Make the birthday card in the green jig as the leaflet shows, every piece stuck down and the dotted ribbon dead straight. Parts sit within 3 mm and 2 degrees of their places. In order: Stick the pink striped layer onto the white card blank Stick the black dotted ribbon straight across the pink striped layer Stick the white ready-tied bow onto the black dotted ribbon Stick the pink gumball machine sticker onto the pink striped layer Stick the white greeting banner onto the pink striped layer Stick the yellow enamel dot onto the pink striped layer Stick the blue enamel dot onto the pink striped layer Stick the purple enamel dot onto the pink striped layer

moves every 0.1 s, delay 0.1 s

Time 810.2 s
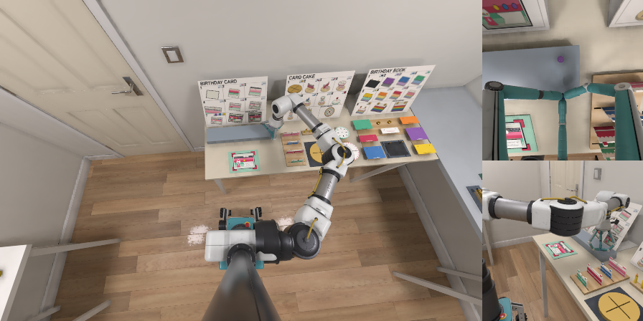C569 R545735385500600500587500451005t500493666i508505667m491505667e598659312

R464499462
R456499454
R453499450
R452499449
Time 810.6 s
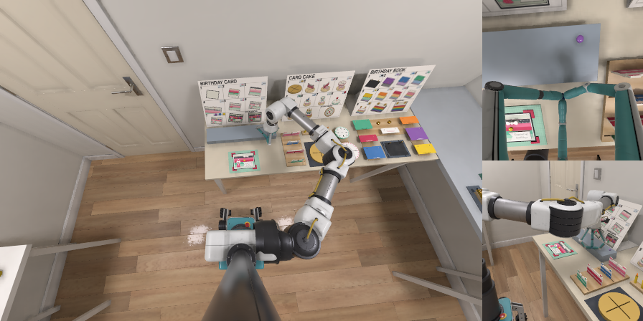C569 R534735373500600501587500451005t500493666i508505667m491505667e599659312

R453502450
R454505451
R456511452
R457517453e485510508
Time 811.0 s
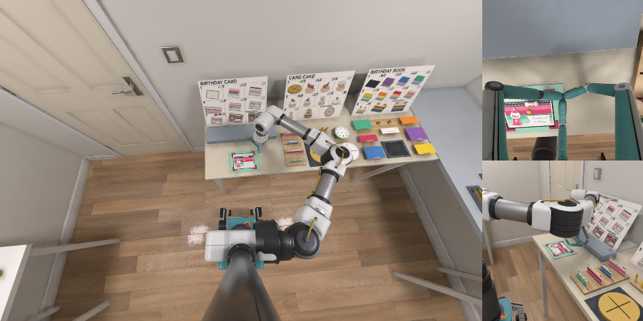C569 R519736358500600501587500451005t500493666i508505667m491505667e596661314

R462522458
R470523467
R480520479
R489515488
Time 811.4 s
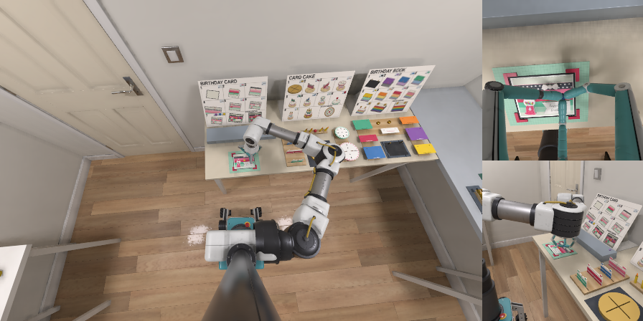C569 R508743345500600500587500451005t500493666i508505667m491505667e591665316

R495510495
hold
hold
hold
